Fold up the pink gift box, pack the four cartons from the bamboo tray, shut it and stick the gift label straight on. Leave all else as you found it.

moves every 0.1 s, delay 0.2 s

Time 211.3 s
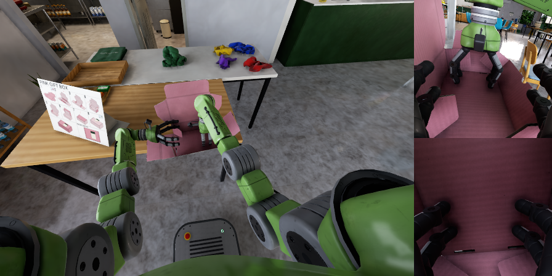C552 R499658376501600500486501599077t518453647i518547647m482546647r482457647e527595305 L461635369599505513514486402119t519568647i518433647m482435648r482567647e428611293

Rm500501500r500497499 Lt500498500m500491496
Rt500499500i500502500m500502500r500495499 L500510493498496500500t500493500i500506500m500505500r500494500
L502513486501492502500t500487500i500512500m500513501r500489500
Rr500498500 L503512484502492502500m500514501r500489500
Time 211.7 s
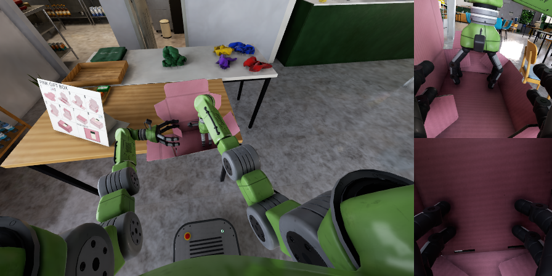C552 R499658376501600500486500599077t518453647i518546647m482546647r482455647e527596305 L461635369599505513513487402119t519568647i518433647m482431646r482567647e428611293

Rt500499500i500502500 L502510488501495501500t500493500i500511500m500512500r500489500
R501498499i500502500 L502510495500497500500t500496500i500512500m500513500r500489500
R502493500 Lt500496500i500512500m500513500r500488500
R501477502e500494503 Lt500495500i500512500m500513500r500488500
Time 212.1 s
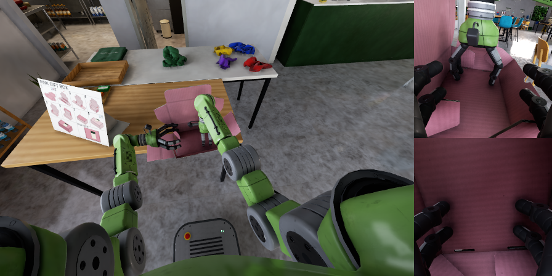C552 R499658377500600501486499599079t518453647i518547646m482548646r482451646e527595305 L462637365597507522523492403095t519555647i518444647m482445646r482557647e431616282

R500458504500500501500e499485506 L502509500499500499500t500493500i500512500m500513500r500488500
R503451505501496501500e500480506 Lt500492500i500512500m500513500r500488500
R508454505502490500500 L502508499t500491500i500512500m500512500r500488500
R512465503503486500500i500499500 L502508499t500491500i500512500m500512500r500488500
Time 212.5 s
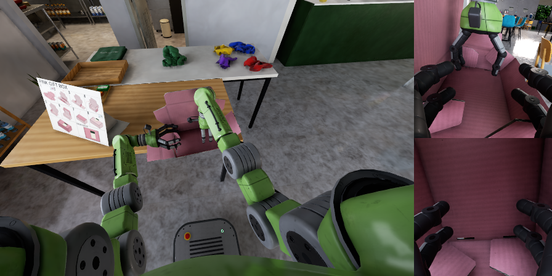C552 R499648377500600500486500599080t518452647i518548646m482548647r482452646e527592305 L461637365597507524524493403075t519550647i518459647m482458646r482545646e432616281

R514475502504483500500i500499500 L501506501499500499500t500491500i500512500m500510501r500488500
R515483500505483500500 Lt500488500i500505500m500504501r500488500
R515485500505483500500i500500501 L501504500t500488500i500505500m500503501r500495500
R515486500504482500500i500501500 L500503500t500488500i500503500r500495500
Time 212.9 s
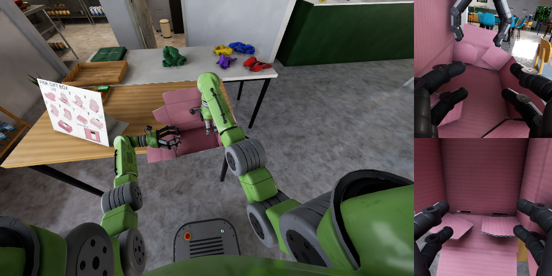C552 R503633378499600505468495594080t518452647i518548646m482548647r482452646e529587304 L462639365597507523524491403050t519539647i518473647m482475646r482531647e431616282

R515486500504482499500 L500503501t500499500i500505499m500502500
R516487499505483500500 L500503501t500500499i500504499r500495499
R516487499505483500500 L500504501t500501499i500503499r500495499
R517488499505483500500 L500504500499500500500
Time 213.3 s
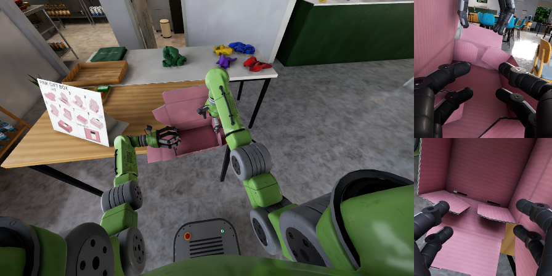C552 R510626379497599512444489582080t518452647i518548647m482548647r482452646e533589301 L461639365597507523524491403032t519526647i518478647m482480646r482524647e431616282

R518489499504483501500i500499500 L501503500t500499500
R520491499504483501500 L500503501r500499500
R521492499505482501500 L500504501
R522494498505482502500 L500504501
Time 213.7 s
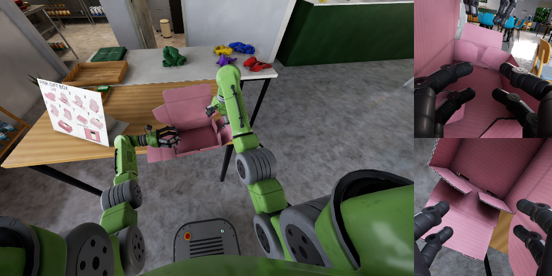C552 R517621379492598518425482564080t518452647i518548647m482548647r482452646e537591298 L461639366597507523524490403031t519527646i518480646m482483646r482520646e431616283

R524495497504483502500
R525497497504483502500 L500504500
R526498498505483503500 L500505501
R527498497505483503500 L500505501501500500500
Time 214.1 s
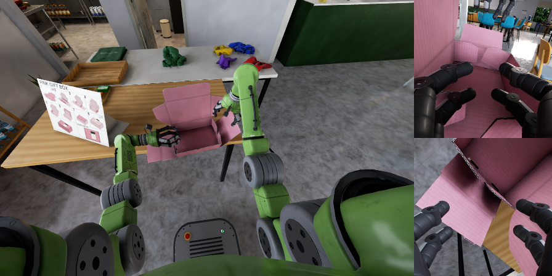C552 R526618378485596522412477541080t518452647i518548647m482548647r482452646e542593296 L461639367597507523524490403030t519527646i518480646m482483645r482519646e430616284

R527498497504483503500 L500506500502500500500
R526499498504483503500 L500506499503500501500
R526500499504483504500 L499507499504500501500m500496501
R526505502504484506500 L500508499504500501500
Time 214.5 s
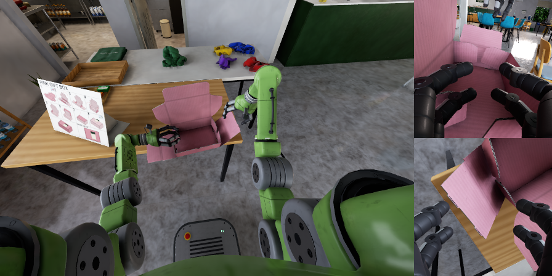C552 R537617377474594524406470515080t518452647i518548647m482548647r482452646e549595295 L461639368597507523523491403030t519527646i518480646m482485645r482518646e430615285

R525512506504486509500 L500508499504499501500
R520519512504490513500 L500509498503500501500
R515526517502494516500 L500509497503500501500
R511531520501497517500 L500510497503500500500
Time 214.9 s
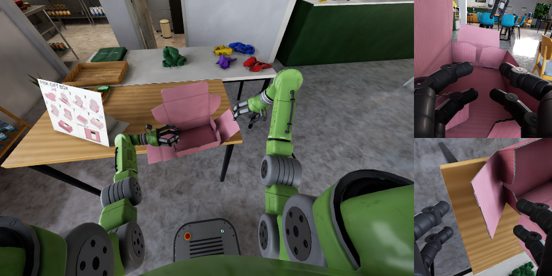C552 R547619378460589522408461490080t518452647i518548647m482548647r482452646e557596297 L461639368597507523524496403030t519527646i518480646m482487644r482517645e430616285

R508533521501499517500 L500510498
R505530519500500515500 Lt500499500
R504524515500500512500
R502515509500500508500
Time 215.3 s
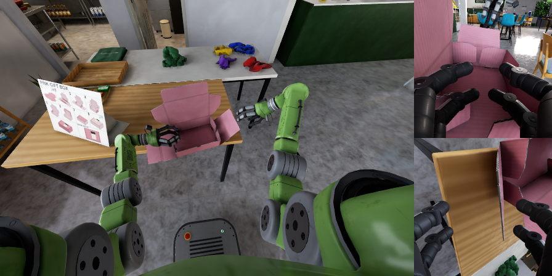C552 R552631386438576520422440483080t518452647i518548647m482548647r482452646e565601303 L460640368597507523523499403030t519527646i518480646m482488644r482515645e429616286

R500506503
hold
R498499498501501499500
hold
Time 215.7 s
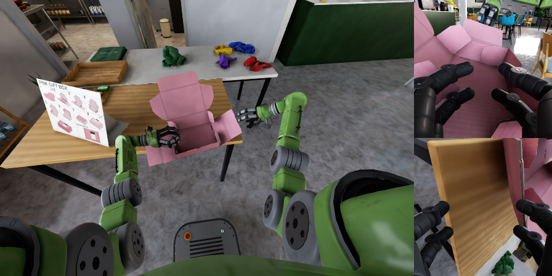C552 R554638390428567519430430483080t518452647i518548646m482548647r482452646e569602306 L461641367597507523523499403029t519526646i518480646m482481646r482519646e430616284

hold
Ri500501500
hold
hold
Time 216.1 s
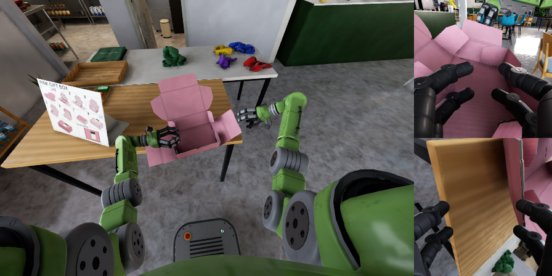C552 R553638390429567520430431483080t518452647i518548646m482548647r482452646e569602306 L461642367597507523523499403029t519526646i518480646m482481646r482519646e430616284

L500498499t500502501i500497501m500497501r500503501
L500494499t500510501i500487501m500487501r500513501
L499490499501500500500t500517501i500478501m500477501r500522501
L497487499501500501500t500517500i500478500m500477500r500523500
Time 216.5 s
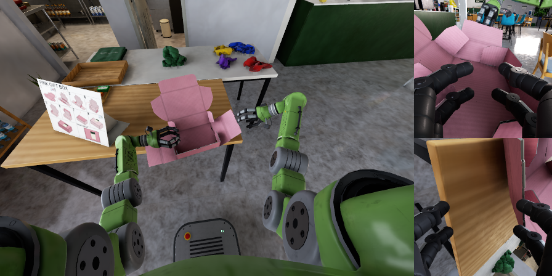C552 R553638390429568520430431483080t518452647i518548646m482548647r482452646e568602306 L461641367597507523523499403030t519526646i518480646m482481646r482520646e430616284

L490485500502498505500r500520500
L479485501503497510500r500515499
L471485502503497513500r500509499
L469486503503496515500r500500499
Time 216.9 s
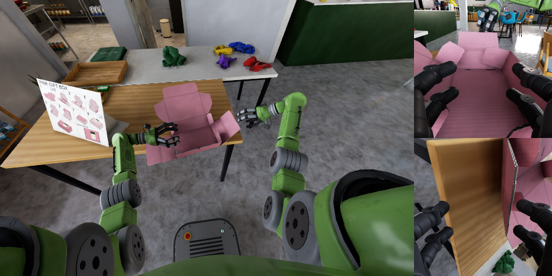C552 R553638390429568520429431483080t518452647i518548646m482548647r482452646e568602305 L459636367596510524524501403069t519544647i518458647m482458647r482542647e430615283

L469488503504496515500i500499500r500496500
L469489502504496515500
L470488502503496515500
L470488502503496515500
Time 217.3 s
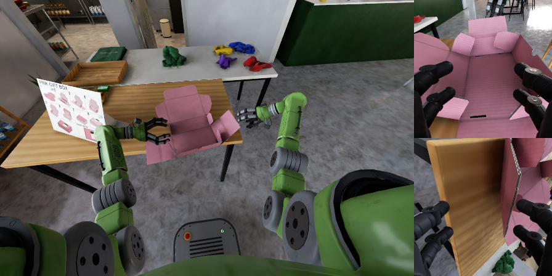C552 R553638390429568520429431483080t518452647i518548646m482548647r482452646e569602306 L446631369591528531528512405073t519545647i518456646m482456647r482548646e427612282

L473489502503497514500
L479492501502498511500
L487495501501498507500
L494497500501499503500
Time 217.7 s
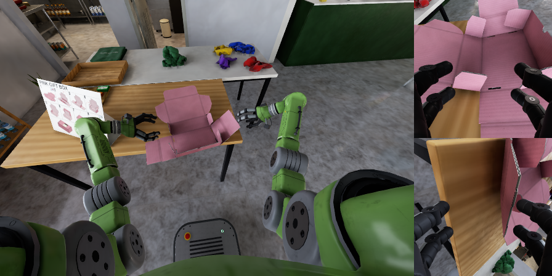C552 R553638390429568520429431483080t518452647i518548646m482548647r482452646e569602306 L433627370581545537530523407074t519545647i518455646m482456647r482546646e423608282

hold
hold
hold
hold
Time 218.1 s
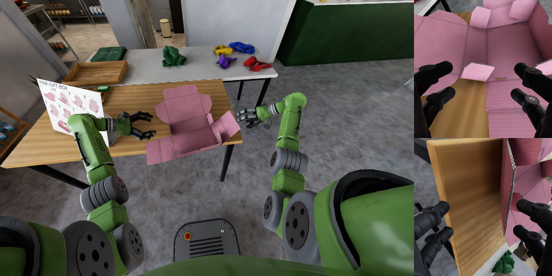C552 R553638390429568520429431483080t518452647i518548646m482548647r482452646e569602306 L430626371578550539530526408074t519545647i518455646m482456647r482546646e422607282

hold
L500499498
hold
L500499498
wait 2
R494485497499500494500t500503500i500496500m500497500r500504500
R487471494498500488500t500508500i500491500m500491500r500509500
R484462493497500484500t500511500i500488500m500488500r500512500
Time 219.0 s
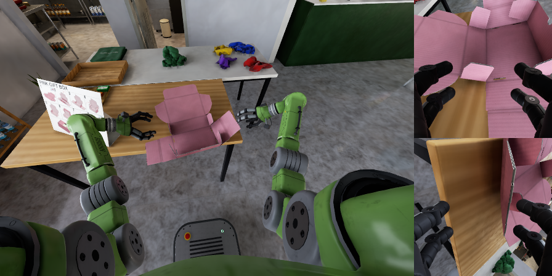C552 R553638390429568520429431483080t518452647i518548646m482548647r482452646e569602306 L430626371578550539530526408074t519545647i518455646m482456647r482546646e422607282

R482462491496501483500t500510500i500488500m500488500r500512500
R479462490496503483500t500511500i500488500m500488500r500512500
R477467487496505485500t500511500i500488500m500488500r500512500
R475476483495509489500t500501500i500498500m500498500r500502500
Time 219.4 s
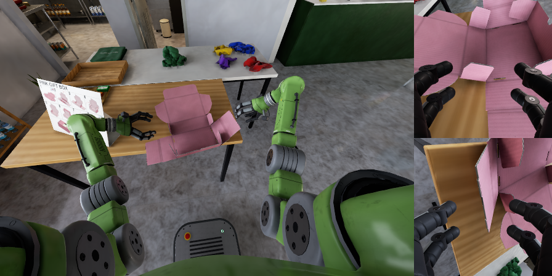C552 R548625387445582518416447487060t518462647i518538646m482538647r482462646e562596305 L430626371578550539530526408074t519545647i518455646m482456647r482546646e423607282

R474485480495513493500t500502500i500497500m500497500r500503500
R475494479496516497500t500504500i500496500m500496500r500504500e484504481
R476499479497517499500t500504499i500497499m500496499r500503499
R477503479497517501500i500497499r500503499
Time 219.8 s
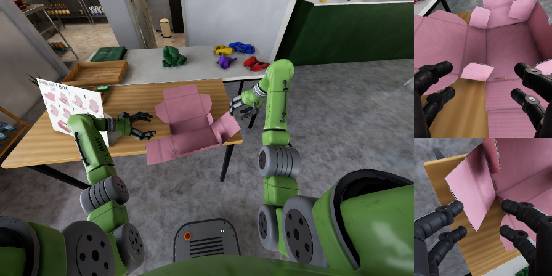C552 R538614381463591518408462502046t518469647i518530647m482530647r482470647e553590300 L430626371578550539529526408074t519545647i518455646m482456647r482546646e423607282

R477504480497517502500i500499500m500499500r500501500
R478506479497517502500t500502500i500498500m500498500r500502500
R478506479498517502500
R477505480498517501500
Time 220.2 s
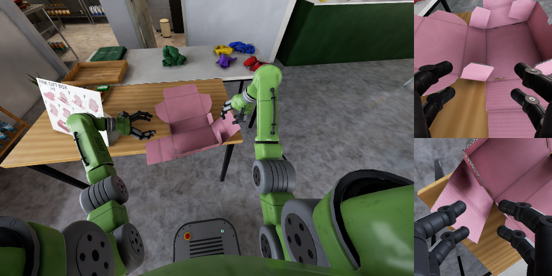C552 R527614373468592523411463527038t518473646i518526646m482526646r482474646e547593290 L430625371578550539529526408074t519545647i518455646m482456647r482546646e423606282

R477505480497517501500t500499500i500500501m500500501r500500501
R478505480497517502500t500501500i500498500m500498500r500502500
R478506479498517502500i500500501m500501500r500500501
R478505479498517501500i500498499m500498499r500502499
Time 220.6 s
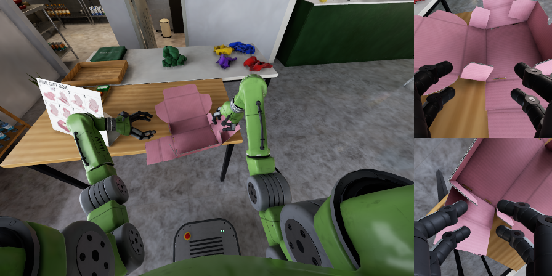C552 R517617365474592528422462550035t518475646i518525646m482524646r482475646e543599281 L430625371578550539529526408074t519545647i518455646m482456647r482546646e423606283

R478505480497517501500i500501500m500501500r500499500
R478505480497517502500
R478505480498517502500
R478505480498517501500
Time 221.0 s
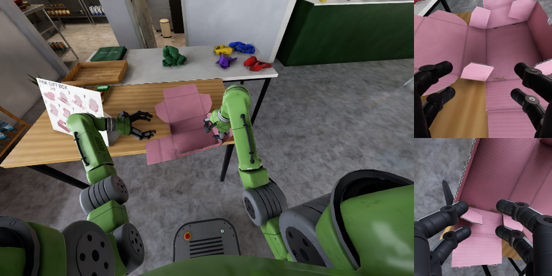C552 R508619356480593531438463569032t518475646i518524646m482524646r482476646e540602275 L430625371578550539530526408074t519545647i518455646m482456647r482546646e423606283

R478508480497517501500
R478517483498516502500
R481528487498514502500
R487537496499508501500
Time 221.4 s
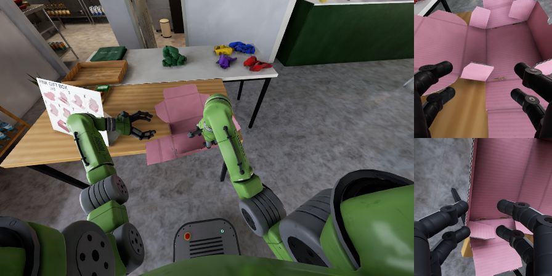C552 R498622348487593533459464584034t518476646i518525646m482524646r482475646e538604270 L430625371578550539530526408074t519545647i518455646m482456647r482546646e423606283

R494543504
R498539508500500501500
R499530508500500501500
R499524507
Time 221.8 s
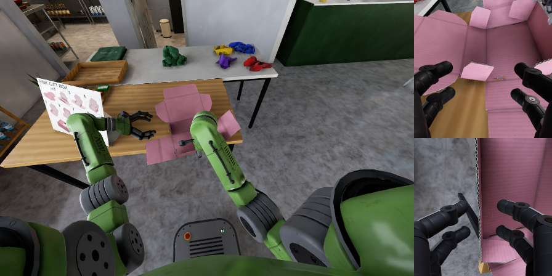C552 R492637347490594533471466589034t518476646i518525646m482525646r482475646e538610268 L430625371578550539530526408074t519545647i518455646m482456647r482546646e423607283

R499519506
R499511503
R500503501
hold
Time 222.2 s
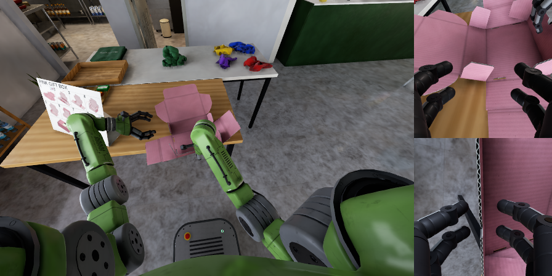C552 R491649350489594533471466589034t518476646i518525646m482525646r482475646e538614268 L430625371578550539530526408074t519545647i518455646m482456647r482546646e423607283

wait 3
R502499499
R503499499
hold
hold
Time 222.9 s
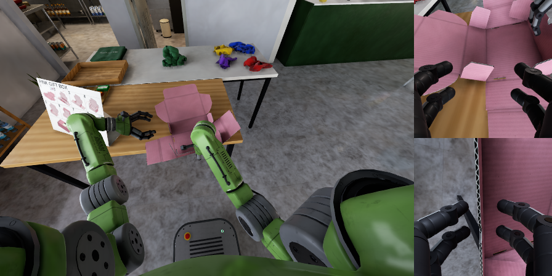C552 R491650350489594533471465589034t518476646i518525646m482525646r482475646e538615268 L430625371578549539530526408074t519545647i518455646m482456647r482546646e423607283

hold
Rt500504500i500496500m500496500r500504500
hold
Ri500495500m500495500r500505500
Rt500504500i500495500m500496500r500504500
